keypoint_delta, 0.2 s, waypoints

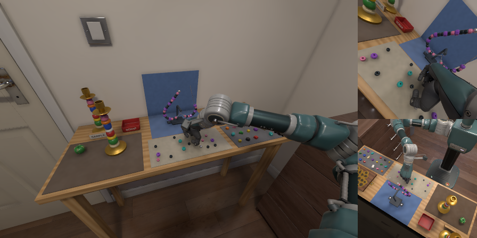R 48 382 410, 1 100 0, -52 1 85, 14, tips 17 26 106, 17 67 107, 6 44 74, -10 40 66, -21 39 60. Base. Head -18 33. Camera 401, 0 55 83, 100 0 0

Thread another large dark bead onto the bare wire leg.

R497516496499499504503499496t500501500i500500500m500500500r500502498l500500499 B499500500
